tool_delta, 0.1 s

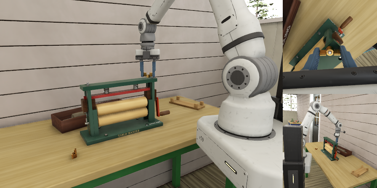R 30 138 953, 0 100 0, 98 0 -20, 45. Base. Camera 390, -1 24 97, 100 2 0

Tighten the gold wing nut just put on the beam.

R500500500501499501511 B500500500
